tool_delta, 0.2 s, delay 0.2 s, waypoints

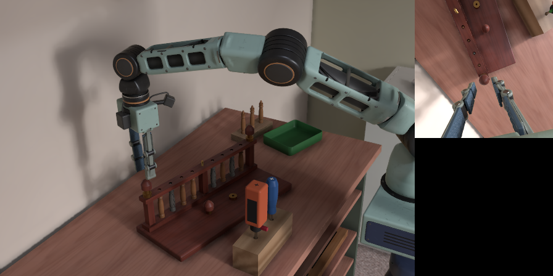R -188 726 1182, 1 100 -1, 61 -1 -79, 40. Base. Camera 938, -2 48 88, 100 4 0

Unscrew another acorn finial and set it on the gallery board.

R498501536500500562500 B500500500
